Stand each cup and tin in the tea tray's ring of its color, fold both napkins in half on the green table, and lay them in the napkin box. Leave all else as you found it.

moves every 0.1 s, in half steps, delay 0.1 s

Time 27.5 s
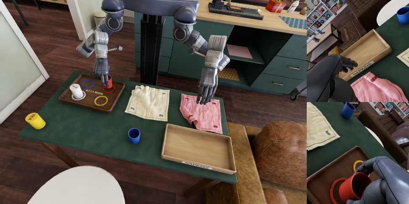C550 R441647412500600500507500400046t515514624i524575625m506575625r490542556l478542551e391639482 L566624373500600500518500598096t515512623i521394624m504394625r487393622l472396602e613622442

R500516502
R502530502
R502528500
R500520502
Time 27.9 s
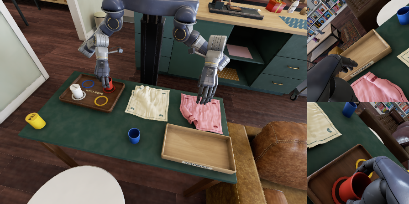C550 R441652412500600500507500400046t515514624i524575625m506575625r490542556l478542551e392641485 L566624373500600500518500598096t515512623i521394624m504394625r487393622l472396602e613622443

R500510502
hold
hold
hold
R498500502t501512499i499494499m500495499
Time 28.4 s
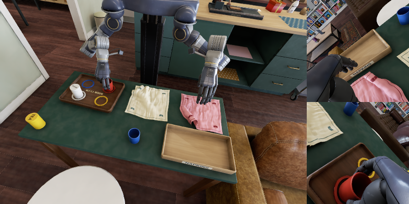C550 R441654411500600500507500400046t515514624i524575625m506575625r490542556l478542551e394642488 L566624373500600500518500598096t515512623i521394624m504394625r487393622l472396602e613622442

Rt501500500i500499500m500499500
Rt500499500i500502500m500501500
Rt500498500i500503500m500503500
Rt500497500i500504500m500504500
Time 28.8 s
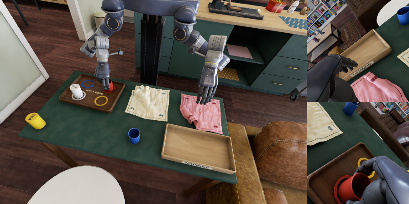C550 R441654411500600500507500400050t515512624i524577626m506576625r490542556l478542551e394642488 L566624373500600500518500598096t515512623i521394624m504394625r487393622l472396602e613622443

Rt500493500i500508500m500509500r500499502l500499501
Rt500488500i500515500m500515500r500499506l501497503
Rt500491500r500500505l501498505
Rr500499503l500499503
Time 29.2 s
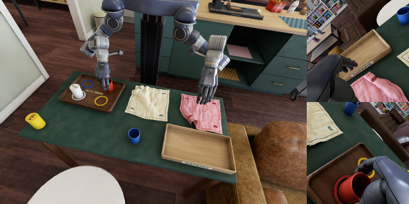C550 R441654411500600500507500400071t515503625i524589626m506589626r490541560l479540553e394642488 L566624373500600500518500598096t515512623i521394624m504394625r487393622l472396602e613622442

Rt500499500r500500502l500500502
R500488502r500500502l500500502
R500468502m501501500r500500502
R498444500r500500502l500500502
